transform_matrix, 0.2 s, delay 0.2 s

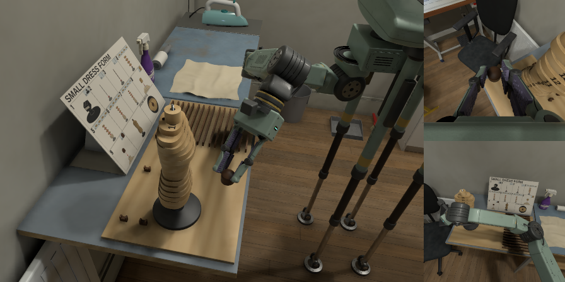R 622 582 270, 42 58 -70, 81 -58 0, 29. Base. Camera 643 1059 756, 3 -76 -65, -100 -8 4
matrix: 0.408 0.813 0.416 0.622 0.571 -0.582 0.578 0.582 0.712 0.002 -0.702 0.270; gripper: 0.029
base: 0.000 0.000 0.000

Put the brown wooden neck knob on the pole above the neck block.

matrix: 0.281 0.916 0.287 0.644 0.639 -0.402 0.656 0.563 0.716 -0.002 -0.698 0.363; gripper: 0.000
